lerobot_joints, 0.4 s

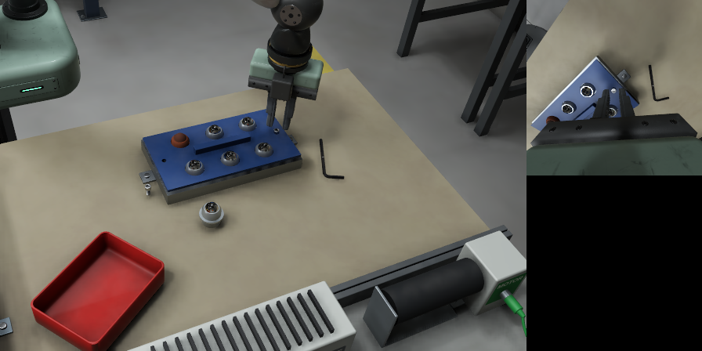R joints -47 46 3 72 -2 62 87, 459 476 60, 0 0 -100, 60 80 -1, 16. Torso joints 482. Camera 1154 51 751, -60 36 -71, 42 90 9
{"j1.pos": -47.1, "j2.pos": 46.0, "j3.pos": 2.7, "j4.pos": 72.0, "j5.pos": -2.2, "j6.pos": 62.3, "j7.pos": 86.7, "grip.pos": 15, "t1.pos": 481.9}

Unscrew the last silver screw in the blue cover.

{"j1.pos": -50.1, "j2.pos": 46.9, "j3.pos": -2.4, "j4.pos": 73.2, "j5.pos": 1.9, "j6.pos": 60.0, "j7.pos": 106.8, "grip.pos": 15, "t1.pos": 482.0}
